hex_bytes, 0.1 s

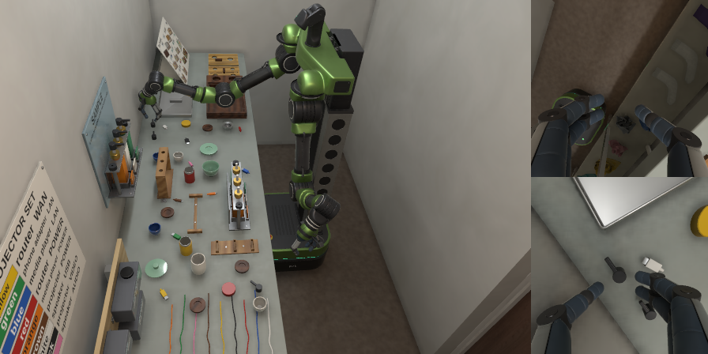R -521 1228 1695, 5 100 -1, 96 -5 -29, 42, tips 0 -30 145, 12 29 146, -12 29 147. L 238 1275 919, 0 100 0, -86 0 -52, 42, tips 0 30 146, 12 -29 146, -12 -29 147. Base. Camera 1288, 5 69 72, 100 -7 0

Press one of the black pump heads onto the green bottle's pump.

800800800800800800A9A800800800800800800800800800800800800800800800ABB800800800800800800800800800800800800
